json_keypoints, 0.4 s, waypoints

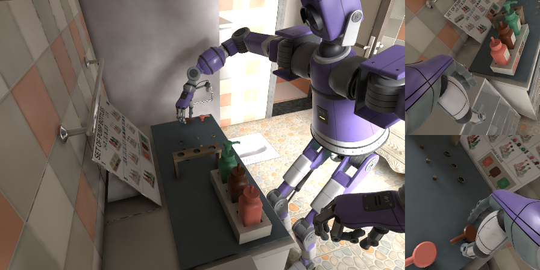R 420 -471 857, 0 0 -100, 84 54 0, 42, tips 15 18 124, 23 75 125, 6 75 125, -10 40 66. L 413 405 1067, 0 0 -100, -68 74 0, 50, tips 15 -14 124, 23 -79 125, 6 -80 125, -10 -40 66. Base. Camera 744 548 1497, -30 -76 -57, -92 40 -5
{"right": {"points": [419.7, -470.9, 976.6, 394.0, -487.8, 856.6, 446.2, -454.1, 856.7], "thumb": [15.3, 18.1, 124.0], "index": [23.5, 75.4, 125.4], "middle": [6.2, 75.0, 125.3], "ring": [-9.9, 40.2, 66.1]}, "left": {"points": [412.6, 404.7, 1186.8, 389.3, 430.5, 1066.6, 436.9, 378.8, 1066.9], "thumb": [15.1, -14.1, 124.4], "index": [23.3, -79.1, 125.2], "middle": [6.1, -79.7, 125.5], "ring": [-9.8, -40.5, 65.8]}, "base": [0.0, 0.0, 0.000]}

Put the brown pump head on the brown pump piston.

{"right": {"points": [420.1, -471.2, 976.8, 398.5, -485.4, 856.7, 442.5, -457.1, 856.8], "thumb": [15.3, 23.1, 124.0], "index": [23.5, 70.4, 125.4], "middle": [6.2, 70.0, 125.3], "ring": [-9.9, 40.2, 66.2]}, "left": {"points": [413.3, 405.2, 1187.3, 390.0, 431.5, 1067.2, 437.5, 379.0, 1067.3], "thumb": [15.6, -14.3, 124.4], "index": [23.3, -79.0, 125.2], "middle": [5.7, -79.9, 125.5]}, "base": [-0.5, -0.3, 0.000]}
